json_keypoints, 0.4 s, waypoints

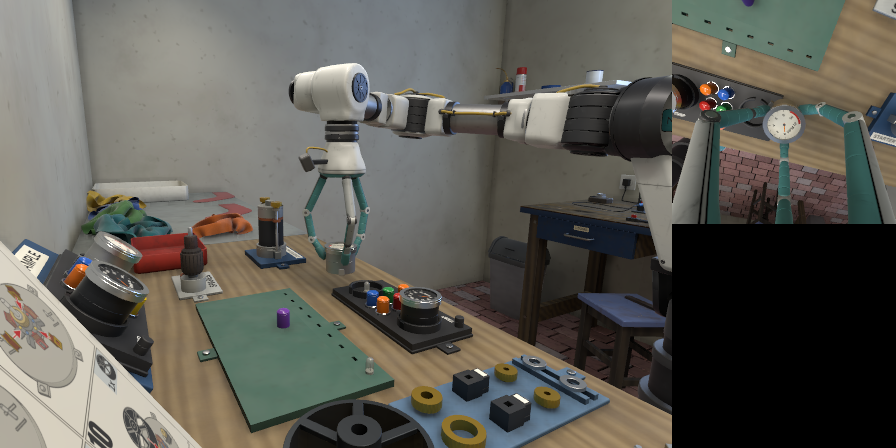R 522 -292 923, 0 0 -100, -5 -100 0, 47, tips 0 -29 199, 26 16 200, -26 16 199. Camera 746 386 1126, -30 -93 -20, -95 30 1
{"arm": {"points": [522.0, -292.0, 1043.3, 523.9, -258.3, 923.3, 520.4, -325.5, 923.3], "thumb": [0.0, -29.3, 198.9], "index": [25.9, 15.5, 199.6], "middle": [-26.1, 15.8, 199.4]}}

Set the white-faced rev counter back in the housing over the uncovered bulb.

{"arm": {"points": [512.3, -277.9, 1046.5, 522.1, -253.9, 926.4, 502.5, -302.6, 926.5], "thumb": [0.0, -10.2, 193.9], "index": [1.1, 0.3, 190.9], "middle": [-1.9, 1.6, 190.8]}}
